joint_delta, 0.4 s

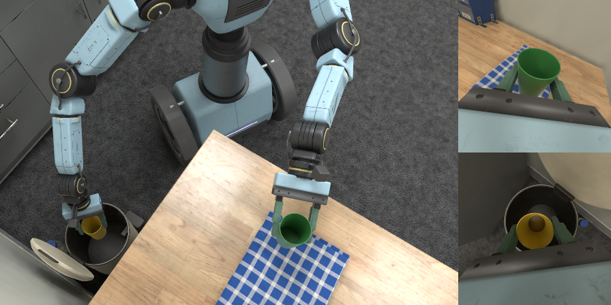R joints -9 53 -8 54 -100 33 -28, 300 -649 390, 41 -8 -91, -19 -98 0, 64. L joints 78 -17 -62 42 -143 34 24, 666 -224 883, 72 -60 -34, -64 -77 1, 60. Torso joints 59. Camera 732 -460 1737, -31 23 -92, 48 87 5

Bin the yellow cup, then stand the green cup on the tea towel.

R492504504511495501510498 L503500499499503501499498 T491
